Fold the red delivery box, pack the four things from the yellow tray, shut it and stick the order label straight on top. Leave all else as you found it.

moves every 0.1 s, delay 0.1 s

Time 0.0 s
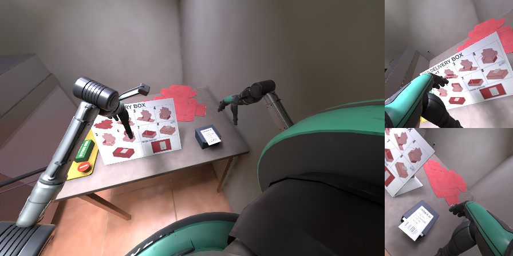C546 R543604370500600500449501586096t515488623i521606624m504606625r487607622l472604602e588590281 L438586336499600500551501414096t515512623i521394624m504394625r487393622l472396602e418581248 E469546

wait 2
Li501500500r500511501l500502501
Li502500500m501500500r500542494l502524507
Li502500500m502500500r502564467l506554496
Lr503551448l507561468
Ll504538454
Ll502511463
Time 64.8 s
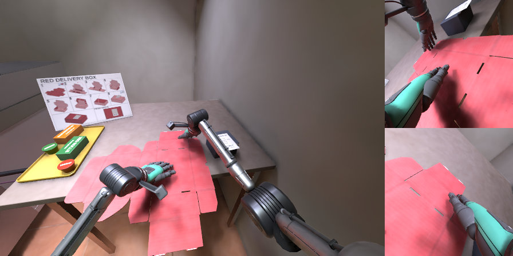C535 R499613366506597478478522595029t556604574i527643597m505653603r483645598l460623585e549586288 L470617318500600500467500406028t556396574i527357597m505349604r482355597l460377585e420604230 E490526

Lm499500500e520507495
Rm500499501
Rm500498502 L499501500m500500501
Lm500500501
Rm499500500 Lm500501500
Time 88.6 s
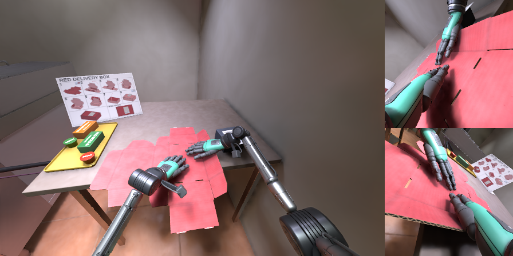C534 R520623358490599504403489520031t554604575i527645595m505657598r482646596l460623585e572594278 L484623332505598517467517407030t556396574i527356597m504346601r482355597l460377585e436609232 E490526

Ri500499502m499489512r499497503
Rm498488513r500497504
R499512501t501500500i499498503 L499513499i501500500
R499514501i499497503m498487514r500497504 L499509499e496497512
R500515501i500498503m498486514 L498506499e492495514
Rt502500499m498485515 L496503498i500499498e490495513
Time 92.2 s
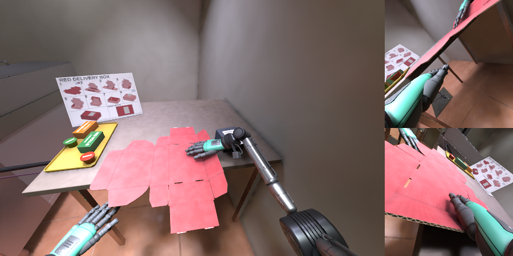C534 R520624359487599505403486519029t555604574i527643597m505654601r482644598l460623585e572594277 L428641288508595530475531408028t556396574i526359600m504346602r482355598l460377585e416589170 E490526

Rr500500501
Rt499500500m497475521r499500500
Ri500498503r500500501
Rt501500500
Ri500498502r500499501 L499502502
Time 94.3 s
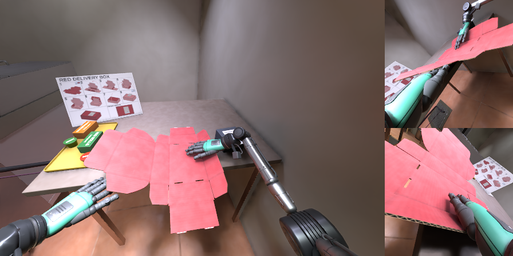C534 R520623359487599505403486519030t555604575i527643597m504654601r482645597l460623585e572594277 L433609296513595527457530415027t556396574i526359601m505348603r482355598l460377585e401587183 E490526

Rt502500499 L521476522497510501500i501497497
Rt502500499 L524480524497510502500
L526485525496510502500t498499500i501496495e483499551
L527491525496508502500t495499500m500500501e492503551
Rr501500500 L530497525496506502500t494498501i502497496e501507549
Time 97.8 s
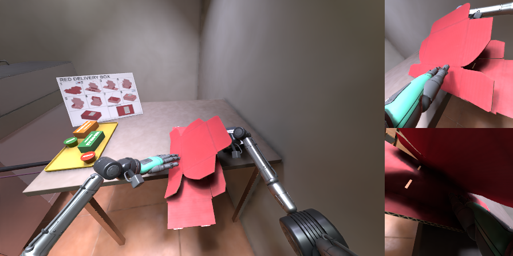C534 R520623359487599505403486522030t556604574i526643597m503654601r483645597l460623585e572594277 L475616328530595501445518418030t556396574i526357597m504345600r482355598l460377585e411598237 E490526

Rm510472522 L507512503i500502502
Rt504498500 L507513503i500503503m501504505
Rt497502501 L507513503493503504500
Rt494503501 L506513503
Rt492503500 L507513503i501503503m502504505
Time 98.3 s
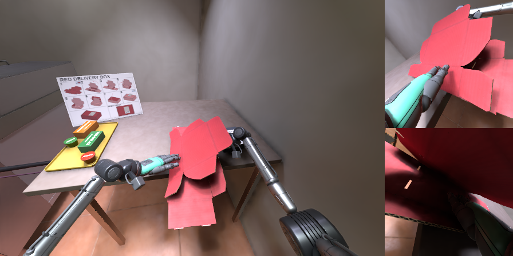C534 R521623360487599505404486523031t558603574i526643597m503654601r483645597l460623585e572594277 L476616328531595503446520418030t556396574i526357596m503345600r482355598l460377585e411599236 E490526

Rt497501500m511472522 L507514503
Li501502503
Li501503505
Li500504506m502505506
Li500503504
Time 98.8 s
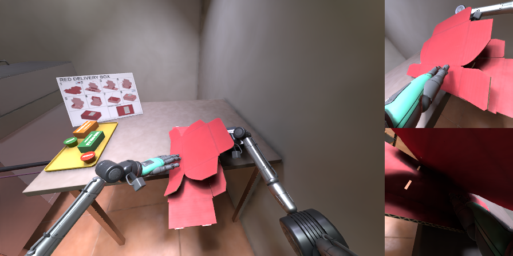C534 R521623360487599505404486523029t554604574i526643597m503654601r483645597l460623585e572594277 L476617328531595503446521418031t556396574i527356596m504344599r482355598l460377585e412599235 E490526

Rt501500500i501500500m511471522 Lm502506506
L507513502i500502503m502506506
Rt501500500 L507514502m502507508
Rt501500500m511471522 L507515502i500503504m503508508
Rt502499500 Li500505506
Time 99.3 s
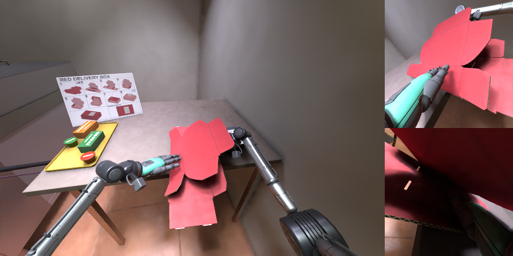C534 R521623360487599505404486523029t556604574i527643597m504653602r483645597l460623585e573594277 L476617328532595504446521418031t556396574i527355596m504344599r482355598l460377585e412599235 E490526

Rm512472521 L507514503i500506506m503509510
Rt501500500 L507515502i500506506m503510511
Rt499500500i499500500 L507516502i500505505
Li500503503m503509510
Rt498501500
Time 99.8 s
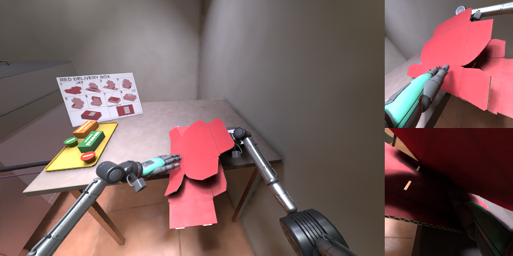C534 R521623360487599505404486523030t557603574i527643597m504653602r483645597l460623585e573594277 L477617328532594505447522418030t556396574i527356596m504345599r482355598l460377585e412600235 E490526

Rt499500500
L508516502
Rm512472521 Li500504505m503510511
Rt499501500
Rt502500500 Lm503511512
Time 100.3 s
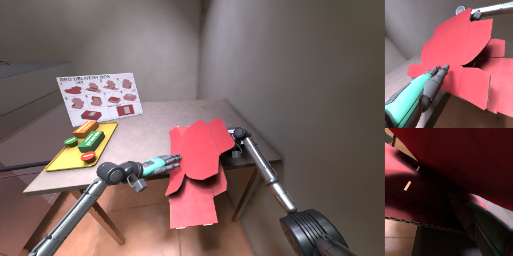C534 R521623360487599505404486523030t556603574i526643597m504653602r483645597l460623585e573594277 L477618328533594505447523418031t556396574i527356596m504344599r482355598l460377585e412600235 E490526

Rt501500500m513473521 Li500505505
Rt499500500 L507516502m503512513
Rt499500500 Li500505505
Rt498501500 L507517501i500505506m503513514
hold
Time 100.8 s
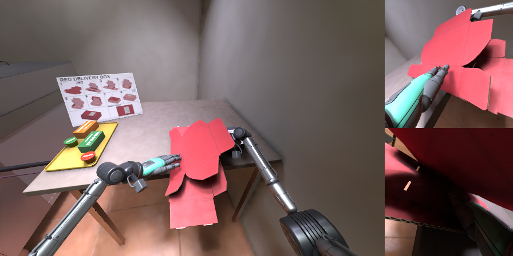C534 R521623360487599505404486524030t556604574i526643597m504653602r483645597l460623585e573594277 L477618329533594506447523418030t556396574i527356596m504345600r482355598l460377585e412600235 E490526

hold
hold
Rt501500500 Li499505505
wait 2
Rt499500500
Rt498501500 Li500505506m503513513
Rt499500500m513472520
Lm503514513
Rt500499500 Lm503514514
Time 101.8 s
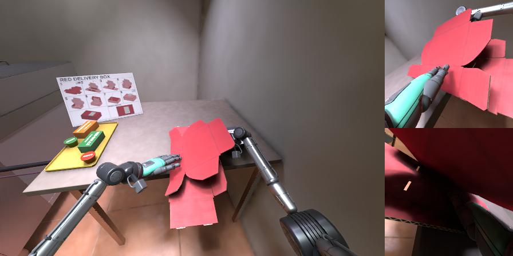C534 R521623360487599505404486524029t555604574i526643597m504653602r483645597l460623585e573594277 L477617329533594506448524418030t556396574i527357597m504345601r482355598l460377585e412600234 E490526

Rt499500500 Lm503515514
Rt500499500m513472521
Rt502499500 Lm503516515
Rt503499500 Li499504505
Rt505499500
Rt497502500m513472521 Li499503504
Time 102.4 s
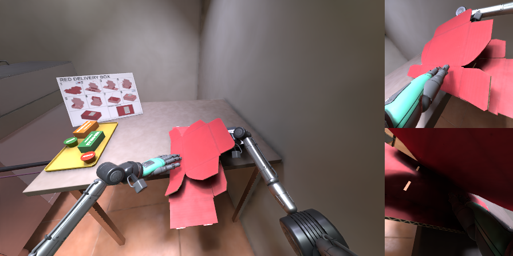C534 R521623360487599505404486524030t557603574i526643597m504653602r483645597l460623585e573594277 L477617329533594506448524418030t556396574i527357598m504346601r482355598l460377585e412600235 E490526

Li500503503m504516515
Rm513473521 Li500504504
Li500503503
Rm513474521 Li500503503
Li500503502
Li500503502
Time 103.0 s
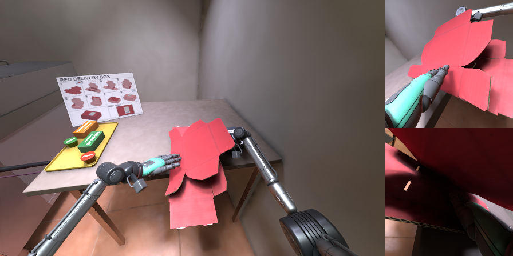C534 R521623360487599505404486524029t554605574i526643597m504654602r483645597l460623585e573594277 L477617329533594506448524418029t556396574i526358599m504347602r482355598l460377585e412600235 E490526

Rt500499500m513474520 Li500502501
Rt501499500m513473520 Li500502501
Rm514475520 Li500502500
Rt502499501m513474520 Li501501499
Rt503499501 Li501501499m504516515
Li500502500
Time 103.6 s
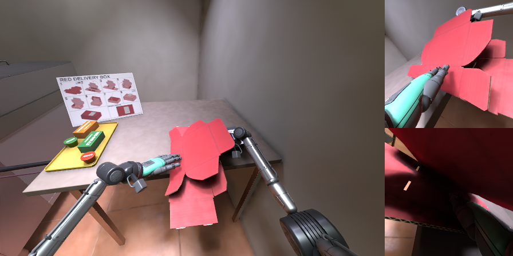C534 R521623360487599505404486524030t555604574i526643597m505654602r483645597l460623585e573594277 L477617329533594506448524418030t556396574i527357597m504346601r482355598l460377585e412600235 E490526

Rt499500500
Li500501501
Rt498501499 Li500501500m504518517
Rt499501499m513473520 L507518501i500501502
hold
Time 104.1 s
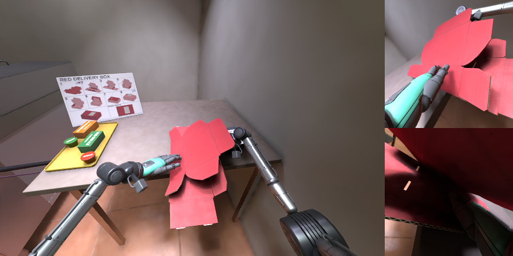C534 R521623360487599505404486524030t555604574i526643597m505654602r483645597l460623585e573594277 L477618329532594506448523418030t556396574i527357595m504345600r482355598l460377585e412600235 E490526

Rt499501500
Li500502503m504519518
Rt501500500
Li500502503
Rt501499500m513474519 Li500503504m504520518
Rt501499500 Li500502503
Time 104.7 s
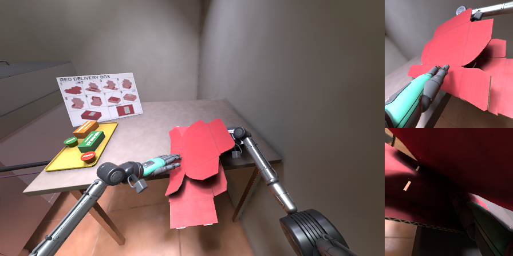C534 R521623360487599505404486524029t555604574i526643597m505653602r483645597l460623585e573594277 L477618329533594507448524418030t556396574i527357596m504346601r482355598l460377585e412600234 E490526

Rt500499500 Li500503504
R500519497t499500500m513474520 Lm504520518
Rt502499500m512473520
Li499502503
hold
Rt502499500m512473521 Li500501502
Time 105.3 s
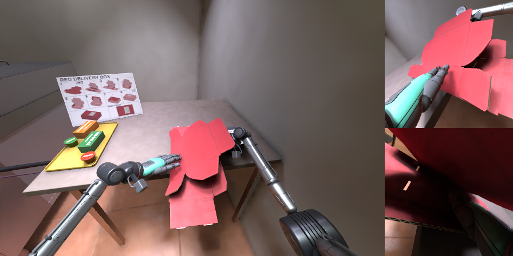C534 R521623360487599505404486524030t557603574i526643597m504653602r483645597l460623585e573594277 L477617329533594507448524418030t556396574i527357597m504346601r482355598l460377585e412600235 E490526

hold
Li500502502
Rt499501501 Li500504504
Rt498501501m512474521 Lm504520518
Li500501501
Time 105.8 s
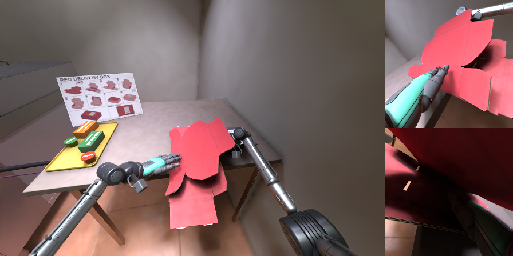C534 R521623360487599505404486524031t558603574i526643597m505653602r483645597l460623585e573594277 L477617329533594507448524418030t556396574i527357597m504346602r482355598l460377585e412600235 E490526

Rt493502500 Li500501501
Rt494502500
Rt495502500
Rt495502500 Lm503521518
Rt498501499m512474520
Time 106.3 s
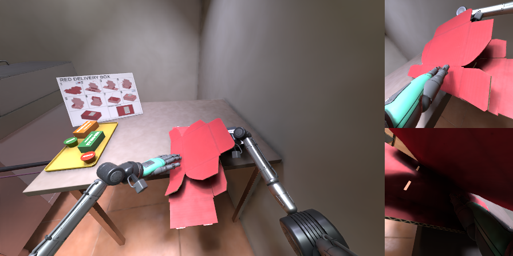C534 R521623360487599505404486524028t551605575i526643597m504654602r483645597l460623585e573594277 L477617329533594507448524418030t556396574i527356597m504346602r482355598l460377585e412600235 E490526

Rt500500499
Rt502499499
Rt502500500m512474520
hold
hold
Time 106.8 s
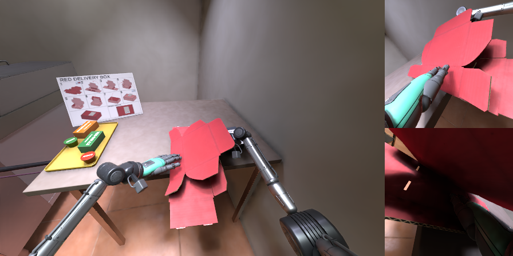C534 R521623360487599505404486524028t552606574i526643597m504654602r483645597l460623585e573594277 L477617329533594507448524418029t556396574i526357597m504347602r482355598l460377585e412600235 E490526

Rt501499500 Li501501502m504521518
hold
Rt502499500 Li501501501
hold
Rt503499500
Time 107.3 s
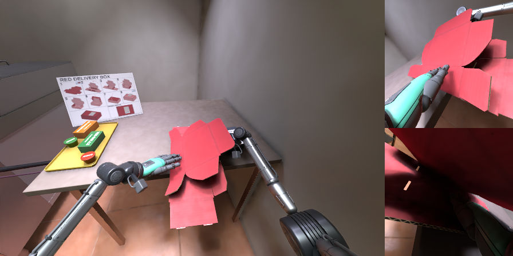C534 R521623360487599505404486524029t554604574i526643597m505653602r483645597l460623585e573594277 L477617329533594507448524418029t556396574i526357598m504347602r482355598l460377585e412600235 E490526

Rt500499500
Rt500499501m512473520
Rt499500501
Li501500499m503520517
Li501500499
Rt497501500m512474520 Li501500498
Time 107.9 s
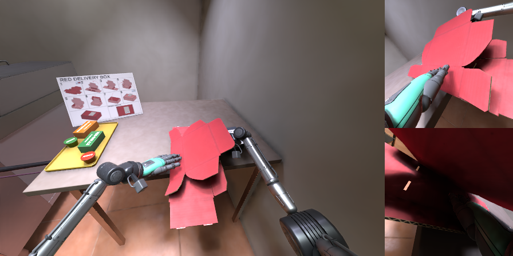C534 R521623360487599505404486524029t554604575i526643597m505653602r483645597l460623585e573594277 L477617329533594507448524418029t556396574i526357598m504347602r482355598l460377585e412600235 E490526

Li501500498
Rt497501499 Li502499497
Rt500500499 Li502498496
Rt500500499 Li502497495m503519517
Li502497494
Rt501500500 Li502497494
Li502497494
Li502496492
Rt499500500m512474521 Li501496492m503521518
L506517500i501496492
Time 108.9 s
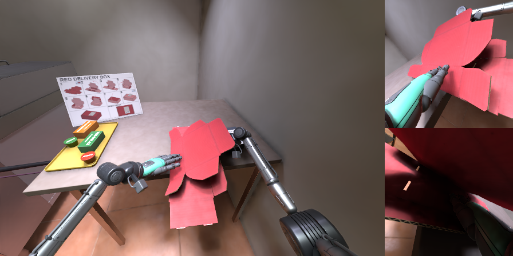C534 R521623360487599505404486524029t552605574i526643597m504653602r483645597l460623585e573594277 L477618329533594507448524418031t556396574i528354593m504346601r482355598l460377585e412600235 E490526

L504515500489505507500i499499499
L502513500489505508500i499501502
Rt501500500m512474521 L500510499490505508500i499502503m504521519
Rt502499500m511474521 L498509499491505508500
Rt501500500m511474521 L497507499492505507500
